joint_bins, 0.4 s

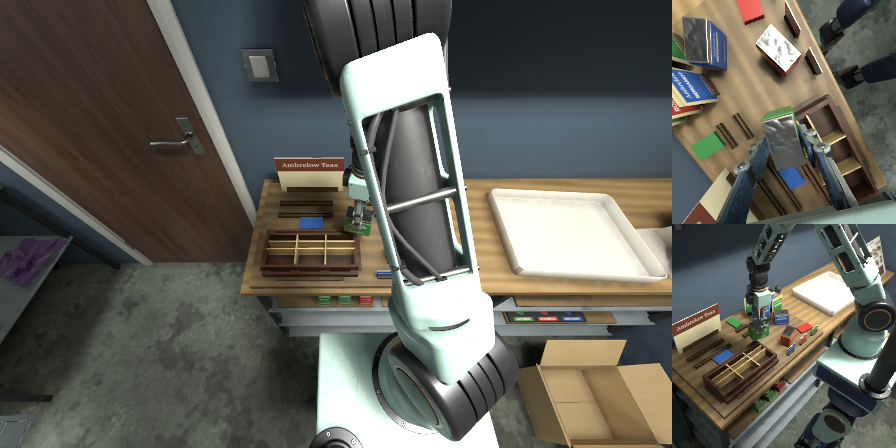R joints -33 34 -29 117 27 35 92, 452 64 967, 0 -1 -100, -96 27 0, 49. Torso joints 455. Base. Head 0 55. Camera -8 135 1581, 57 0 -82, 0 -100 0

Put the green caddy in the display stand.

87 125 134 133 124 122 156 75 128 128 128 128 128 128
